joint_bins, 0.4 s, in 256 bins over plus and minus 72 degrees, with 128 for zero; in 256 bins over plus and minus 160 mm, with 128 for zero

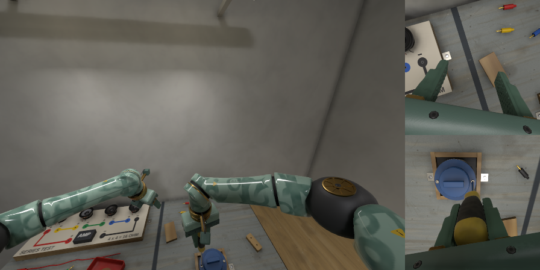R joints 97 -7 -110 73 -105 86 19, 432 83 198, -2 -2 -100, -56 83 -1, 29. L joints 61 58 -67 95 81 -76 -130, 551 340 180, 42 -5 -90, -15 -99 -2, 66. Torso joints 410. Base. Camera 134 19 687, 92 18 -35, 20 -98 0

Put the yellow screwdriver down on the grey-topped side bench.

128 129 128 130 127 127 133 0 128 128 128 128 128 128 128 154 128 128 128 128
